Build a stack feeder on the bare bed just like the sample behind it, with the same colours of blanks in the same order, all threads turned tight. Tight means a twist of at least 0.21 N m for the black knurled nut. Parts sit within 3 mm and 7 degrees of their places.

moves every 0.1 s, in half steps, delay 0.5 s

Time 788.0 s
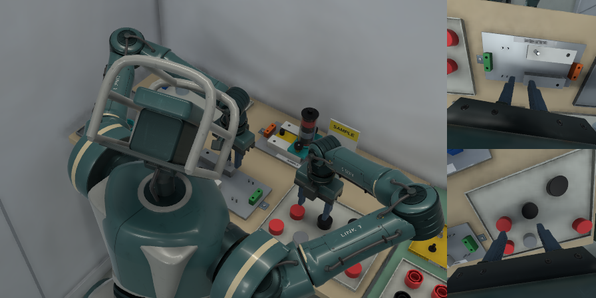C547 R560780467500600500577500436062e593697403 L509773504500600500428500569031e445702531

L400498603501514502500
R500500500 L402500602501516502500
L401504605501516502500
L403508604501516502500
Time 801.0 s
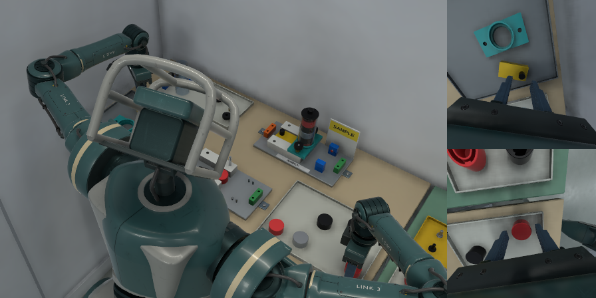C547 R585791431500600500450500413056e598712361 L442779576500600500460500592038e393717519

hold
hold
hold
hold
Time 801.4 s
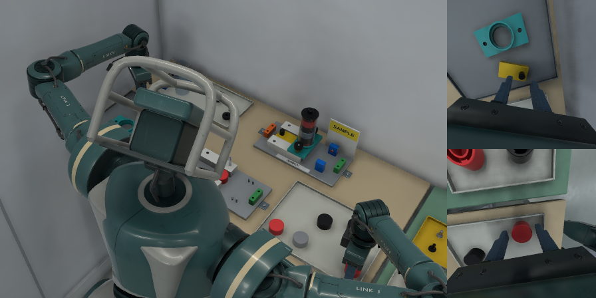C547 R585792431500600500450500413056e598713361 L442779576500600500460500592038e393718519

R500500500500500500491
hold
hold
hold
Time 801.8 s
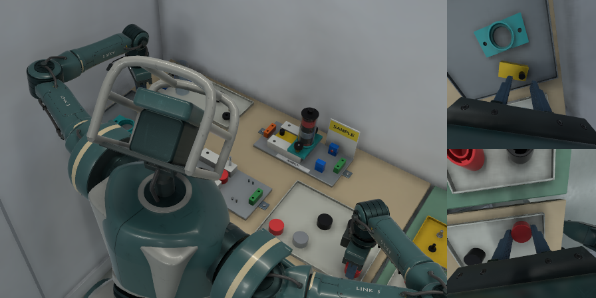C547 R585792431500600500450500413038e598713361 L442779576500600500460500592038e393718519

hold
R500488500
R498474501
R493466505
R484464513498496501500
R464464533498490501500
R442468553500484500500
R421474570500482500500
R408476580500480500500e502470617
R403480584500480500500e490466626
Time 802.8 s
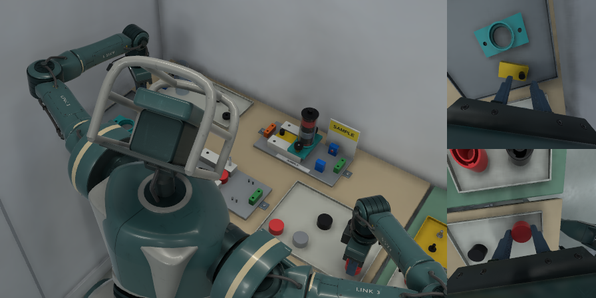C547 R584788432500600500450500413038e598712360 L442779576500600500460500592038e393718519

R402484587503482501500
R404488586503482501500
R400488588503482501500
R400492588500482500500e448492622
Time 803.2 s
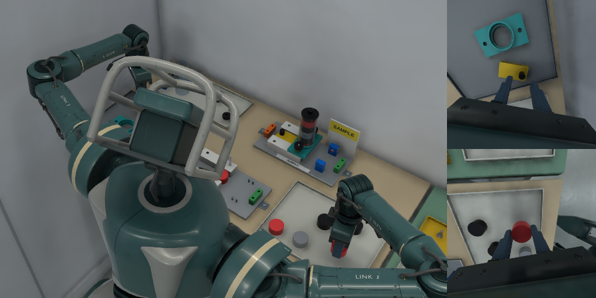C547 R573781442500600500459500409038e599708373 L442779576500600500460500592038e393718519

R402494587500482500500e436494616
R402496587503482501500
R402498587503482501500
R402502587503482501500
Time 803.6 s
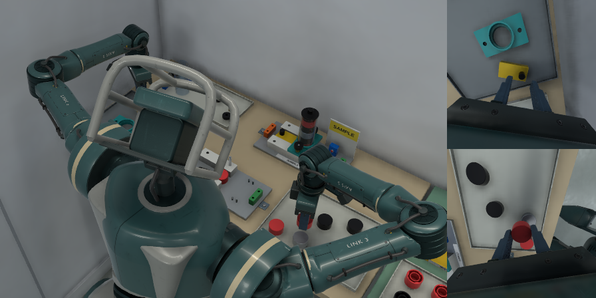C547 R553778459500600500472500404038e596703400 L442779576500600500460500592038e393717519

R404504586502480499500
R412508579502480499500
R423512570501482502500
R442516553501486502500
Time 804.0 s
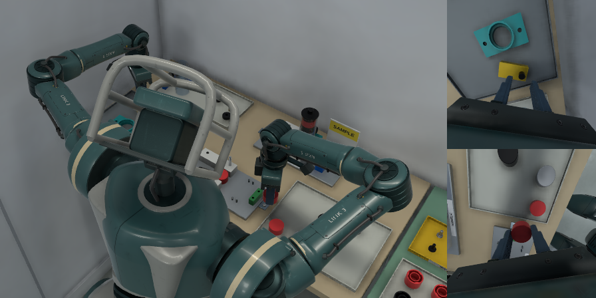C547 R532776477500600500484500401038e583702425 L442779576500600500460500592038e393717519

R458520539503488501500
R480522524502492499500
R494520511
R501514502
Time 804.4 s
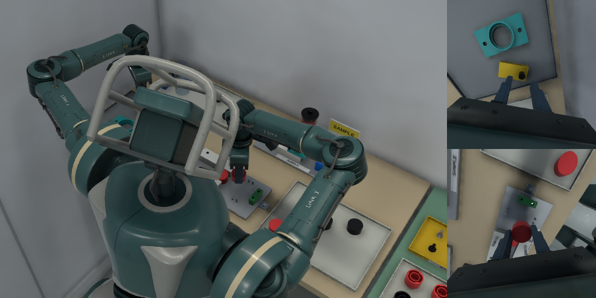C547 R512777494500600500498500400038e565706443 L442779576500600500460500592038e393717519

R503508501
hold
hold
hold
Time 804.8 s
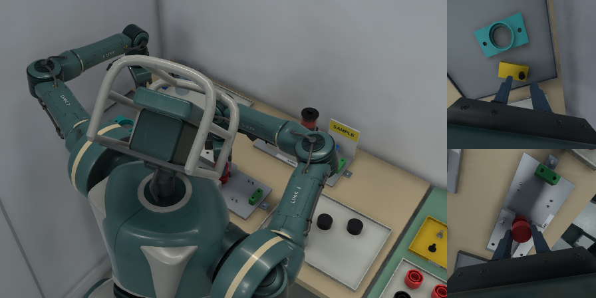C547 R502781503499600500507500400038e554711450 L442779576500600500460500592038e393717519

hold
hold
R500502500
R499508498
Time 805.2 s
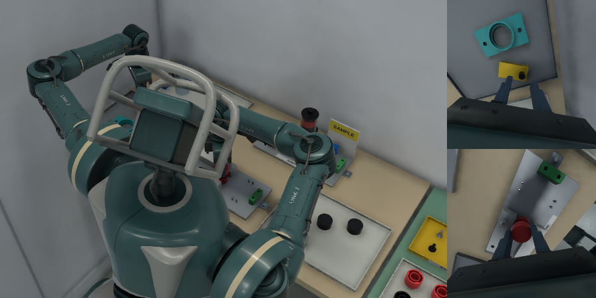C547 R502783503499600500507500400038e554712450 L442779576500600500460500592038e393717519

R499512498503500501500
R499512498
R502508499500500500500
R500504500
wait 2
R500502500500500500511 L498510501500500500496
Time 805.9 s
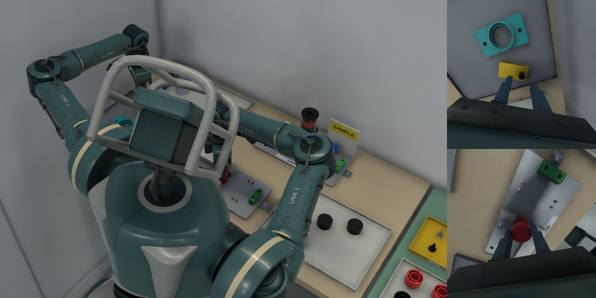C547 R502784503499600501507501400038e554713450 L442779576500600500460500592038e393717519

R500500500 L497522499500498500493
R500488500 L497534499500496500500
R500470500 L497540499
R508456494500502500500 L497534499500498500500
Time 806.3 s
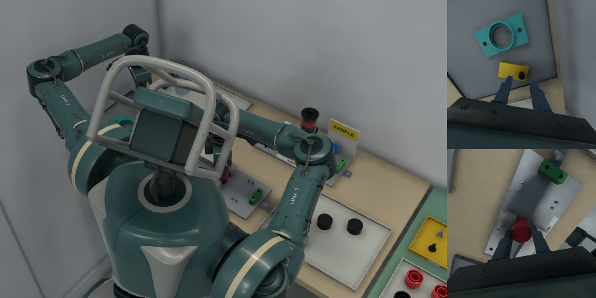C547 R502785503499600501507501400038e554713450 L442779576500600500460500592038e393717519

R521450487500506500503e522464484 L500522500500500500477
R549454466500514500500e551458466 L500510500
R578462448500518500503
R600474434500522500500
